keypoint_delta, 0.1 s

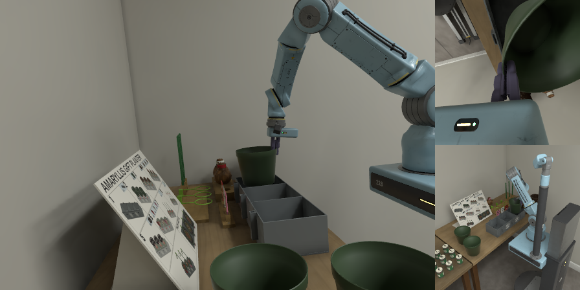R 192 174 1047, -13 99 -2, -99 -13 -8, 2. Base. Camera 369, -1 12 99, 100 9 0

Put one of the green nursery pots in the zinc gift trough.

R500540500496499499505501500
